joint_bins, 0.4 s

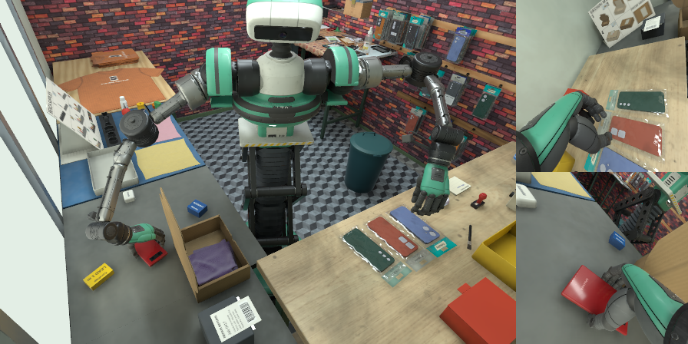R joints 49 61 -73 52 107 -93 -150, 339 -480 16, -1 0 -100, -71 70 1, 63, tips 16 7 125, 21 85 125, 4 85 125, -13 86 121, -28 82 109. L joints 64 99 -75 116 96 -43 -6, 398 382 219, -7 -5 -100, -93 37 5, 28, tips 15 -25 124, 21 -69 125, 4 -68 125, -12 -69 122, -28 -70 109. Torso joints 353. Base. Camera 999 -169 869, -77 8 -63, 9 100 2

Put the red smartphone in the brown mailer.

131 140 132 144 130 122 137 129 128 128 128 128 128 128 128 128 128 128 128 128 128 128 128 128 128 128 128 128 128 128 75 128 128 128 128 128 128 128 128 128 128 128 128 128 128 128 128 128 128 128
